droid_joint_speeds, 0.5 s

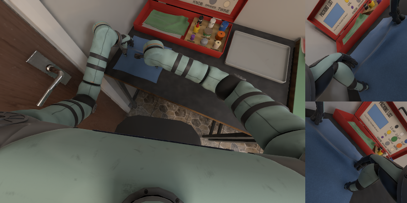R joints 57 10 -61 84 51 -117 127, 495 35 17, 0 0 -100, 96 -28 0, 50, tips 13 8 105, 18 71 106, 3 71 106. L joints 28 15 -3 95 47 -92 24, 549 212 18, 0 0 -100, -96 28 0, 58, tips 13 -4 105, 18 -75 106, 3 -74 105. Torso joints 252. Base. Head 8 66. Camera 109 9 548, 29 6 -95, 14 -99 -2

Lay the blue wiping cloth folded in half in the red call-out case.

[-0.01, 0.00, -0.02, -0.02, -0.02, 0.04, -0.01, 0.37, 0.000, 0.000, 0.000, 0.000, 0.000, 0.000, 0.002, 0.000, -0.001, -0.01, 0.00, -0.01, -0.03, -0.02, 0.04, -0.02, 0.28, 0.000, 0.000, 0.000, 0.000, 0.000, 0.000, 0.000, 0.000, 0.000, 0.000, 0.000, 0.000, 0.000, 0.00, 0.00]
